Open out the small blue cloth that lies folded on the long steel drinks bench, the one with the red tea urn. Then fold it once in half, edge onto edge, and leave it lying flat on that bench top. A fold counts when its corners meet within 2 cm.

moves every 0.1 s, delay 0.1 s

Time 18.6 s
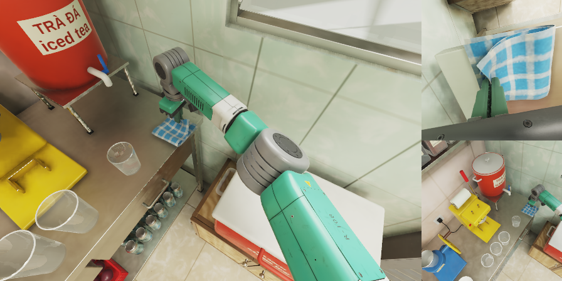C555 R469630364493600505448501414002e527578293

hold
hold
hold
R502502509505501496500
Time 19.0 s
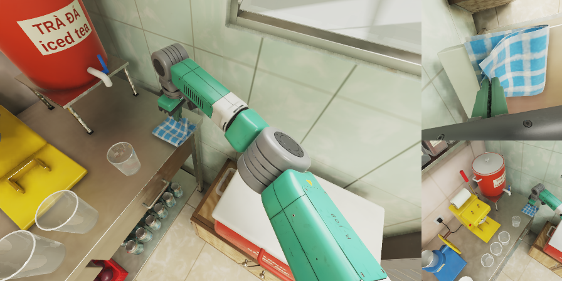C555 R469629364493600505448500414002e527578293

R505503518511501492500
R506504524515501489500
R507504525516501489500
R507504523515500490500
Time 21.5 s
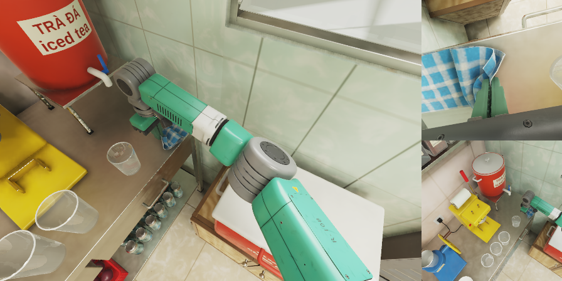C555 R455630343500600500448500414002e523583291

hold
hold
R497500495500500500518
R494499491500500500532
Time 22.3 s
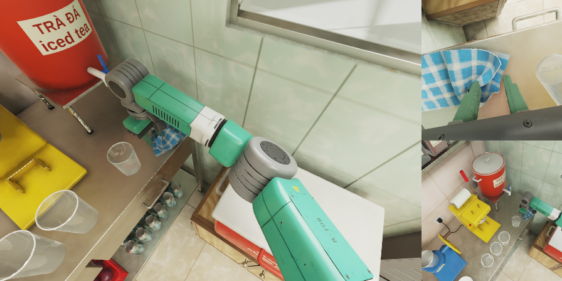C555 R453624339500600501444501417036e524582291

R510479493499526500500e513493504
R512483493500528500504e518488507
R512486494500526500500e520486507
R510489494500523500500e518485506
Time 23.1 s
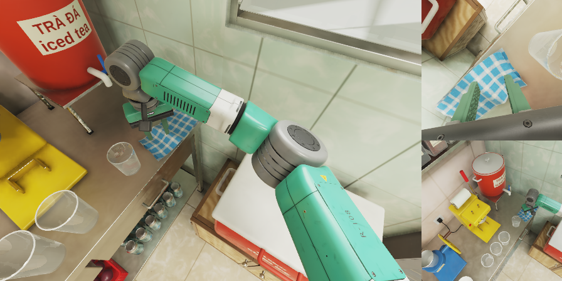C555 R460614335500600500409500459040e534575295

hold
hold
R499501499500507500500e502496501
R499503497500514500500e503493502
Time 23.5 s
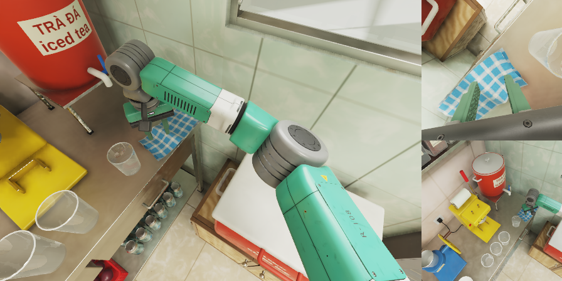C555 R460615335500600500407500462040e534574295

R499504497500522500500
R499506496500528500497
R499507495500532500500
R499507494500532500500e501509498
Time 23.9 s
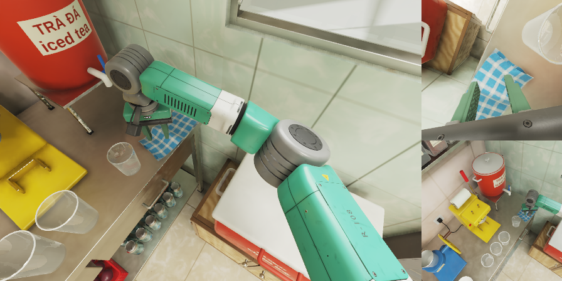C555 R460616334500600500400500492036e535575295

R498507495500533500500e503500500
R498507495500533500500e503497501
R499506496500533500500e502501500
R499506495500533501497e501507499
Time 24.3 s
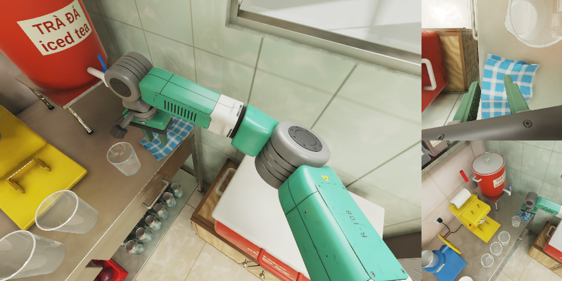C555 R459619331500600500409500542037e535576294

R499507495500534501500e501510498
R498507495500534500500e498509498
R498507495500533500500e497509498
R498507495500533500497e499510497
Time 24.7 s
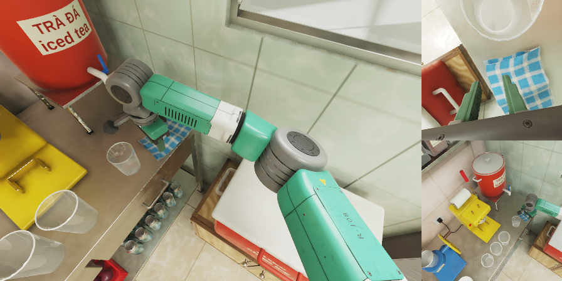C555 R458622329500600500438500579034e535580294

R499507495500533500500e499511497
R499507495500533500500e498511497
R498513495498531500500e497512496
R498518496497528499500
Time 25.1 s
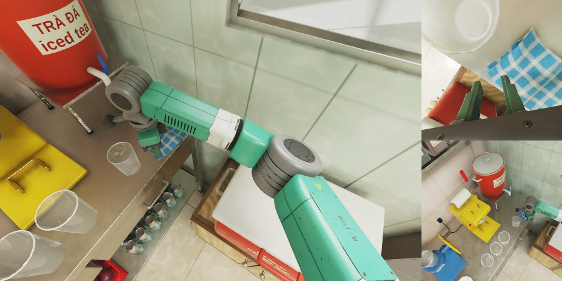C555 R458625328500600500474500597031e535583293

R499520497497521499500
R499516499497514500500
R500510499498507500500
R500504500499503500500
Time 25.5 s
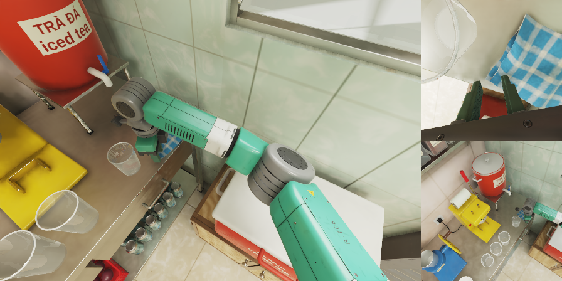C555 R457632327500600495502505600031e533589291

hold
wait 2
R500501500
R500503500
R500504500
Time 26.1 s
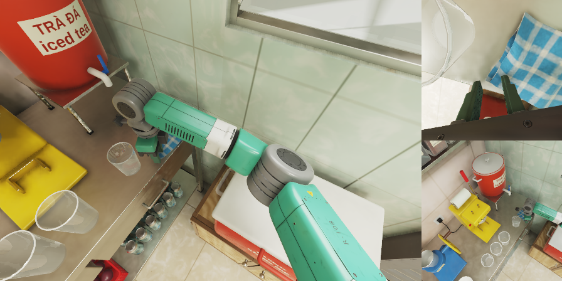C555 R457632327500600495502505600031e533589290

R500505500
R500505500
R500505500
R500505500
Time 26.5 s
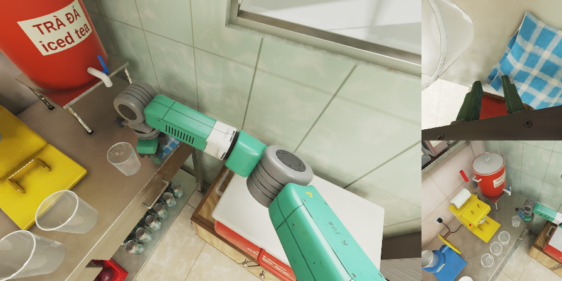C555 R457635327500600495502505600031e533590290

R500500500
hold
hold
hold
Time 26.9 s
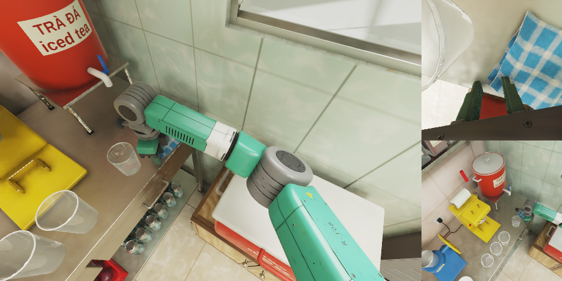C555 R457635327500600495502505600030e533590290

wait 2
R500501500
R500502501500500500491
hold
R500501502499500500493
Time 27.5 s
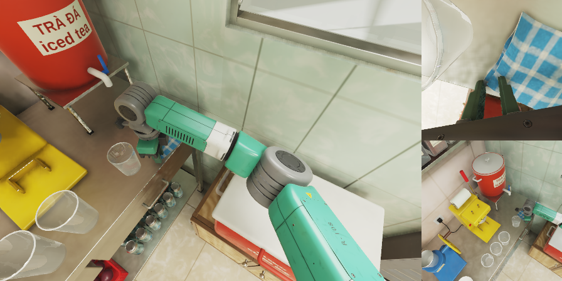C555 R457635327500600495502505600021e533590290

R501501503
R501501504498500500494
R500501504
R500501504499500500495
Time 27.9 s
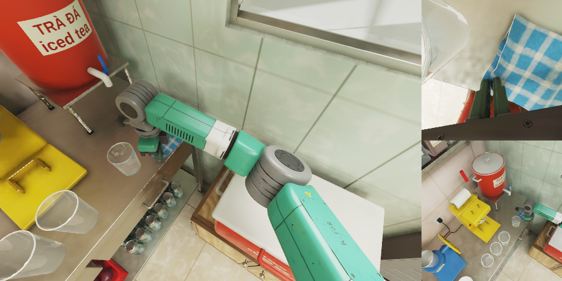C555 R457635328500600493502507600007e532589290

R500502504
R500502504
R500502504
R500502503
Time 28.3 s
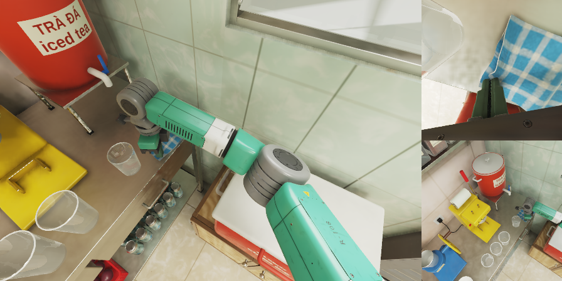C555 R457635330500600493502507600002e531589290

hold
hold
hold
R499495501502496500500
R497488503505492500500
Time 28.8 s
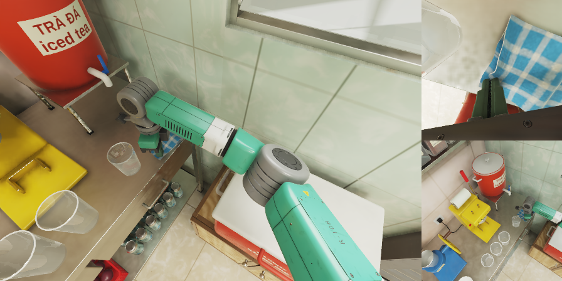C555 R457635331500600493502507600002e531588290

R496484503505491500500
R496486503504492500500
R498492501
R499497501
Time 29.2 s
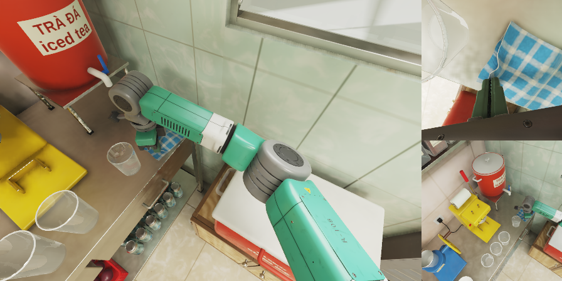C555 R456629332500600499490501600002e531585291

R500500500501500500500
R500500500
hold
hold
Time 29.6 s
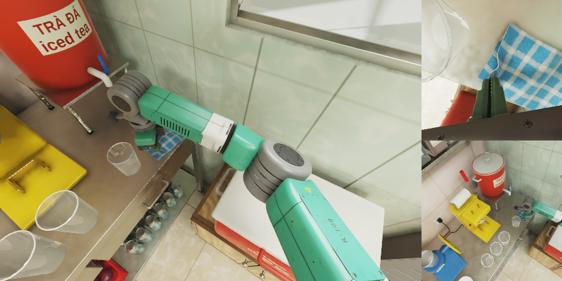C555 R456629332500600500490500600002e531585291

R497494502500493500500
R494488504500486500500
R490481507500479501500e491480505
R488477508500474501500
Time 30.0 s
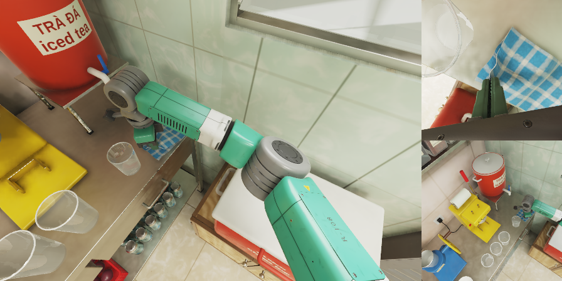C555 R454625333500600500474500596002e529581292

R484475510502470501500
R481477511503468501500
R477480512504468502500
R475482513505468503500
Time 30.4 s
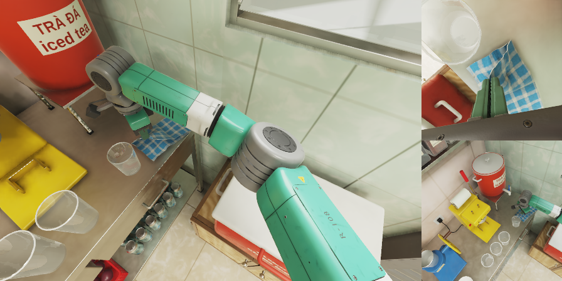C555 R446616337498600503436497577002e521573293

R473487514506468503500
R473491514507469503500e482485496
R473499513508469503500e483489496
R473505513510469504500
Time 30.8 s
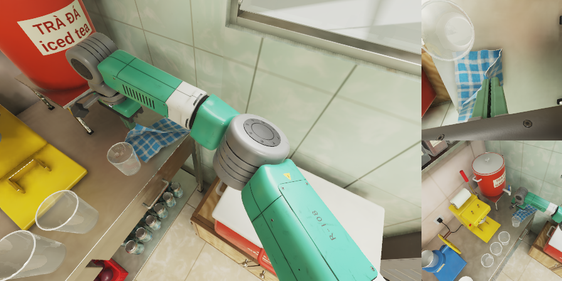C555 R436612343491599509410488542002e513567291

R473511514511469504500
R473515513511470503500
R474518513511470503500
R474521512512470502500
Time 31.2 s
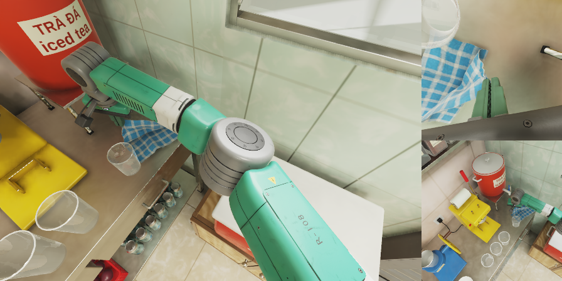C555 R425617348481597517402481499002e507568289

R477522510513473502500
R480522509512476501500
R486518506509481501500
R490513504507487501500
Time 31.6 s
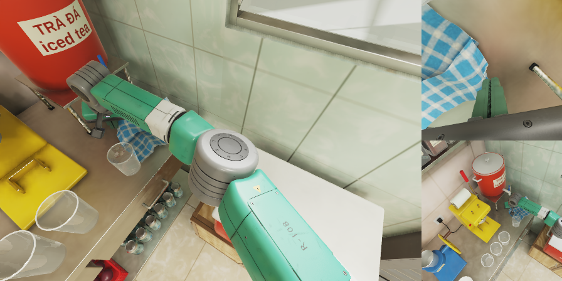C555 R417626352473593524408483464002e503572286

R495507502504493501500
R498503501
hold
hold
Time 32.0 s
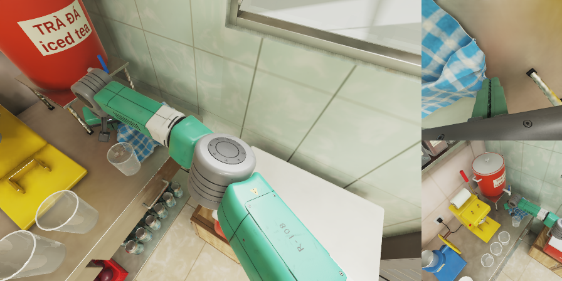C555 R415627352470592526411483457002e503573286

hold
hold
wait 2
R494503504503500502500
R488506508506500504500
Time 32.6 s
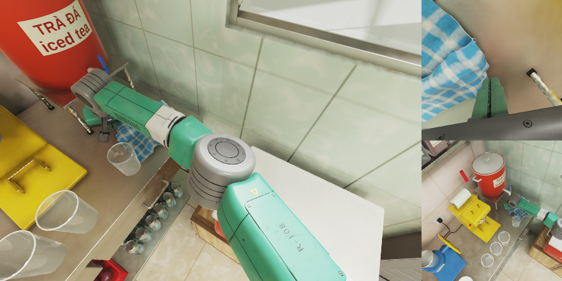C555 R415627352470592526411483458002e502573286

R483509511509500506500
R482509512509501506500
R485508511509501506500e494504497
R487505508507500505500
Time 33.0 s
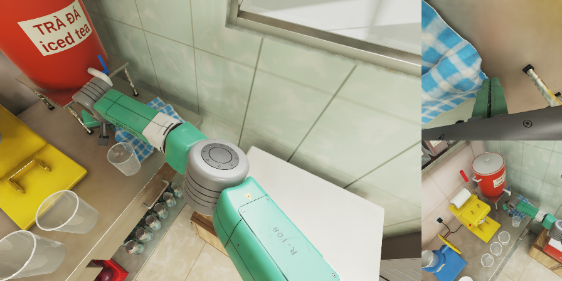C555 R409631357464586536412482456002e499576284

R493503505504500503500
hold
hold
hold
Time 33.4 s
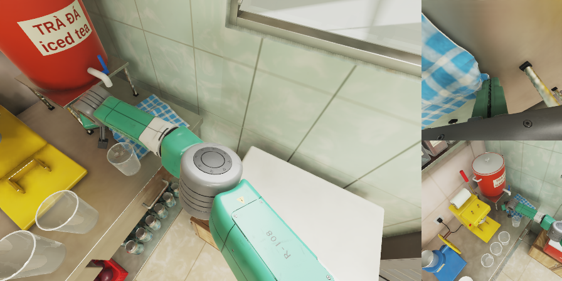C555 R406632358461583540413481455002e498576283

hold
R495501503502503505500
R491501506504506509500
R490502506504507511500
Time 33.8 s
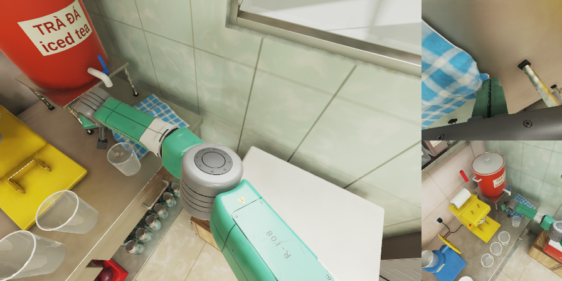C555 R405632359458580544412477459002e499578283

R492501505504506509500
hold
R498500501501502502500
hold
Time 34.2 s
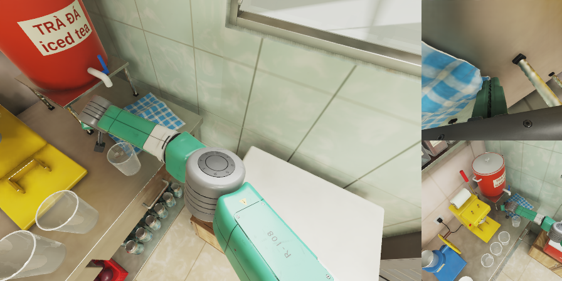C555 R403632361455575549412471463002e500580283

hold
hold
R499496500500499500521
R498489500500499500526
R505479500500498499500
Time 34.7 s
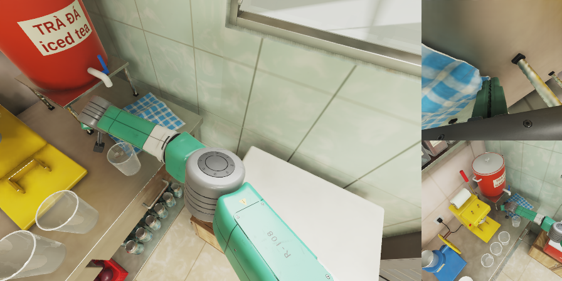C555 R402631361454574549412471463018e500579283

R515470499499497497506
R529468497499492493500e533486520
R538470495498487489507
R544474494497484487500
